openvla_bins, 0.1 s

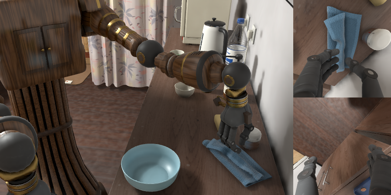R -253 309 669, 0 87 49, 82 -28 50, 126, tips 0 -75 145, 23 74 147, 0 74 147, -23 74 147. L 284 142 903, 16 87 47, 89 -33 30, 15, tips 0 17 145, 23 -16 146, 0 -16 147, -23 -15 147. Camera 1446, 0 -87 -49

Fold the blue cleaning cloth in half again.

128 128 128 128 128 128 255 128 128 128 128 128 128 128 128 128 128 128 128 125 130 129 127 128 129 27 128 126 128 128 130 128 128 130 128 128 130 128
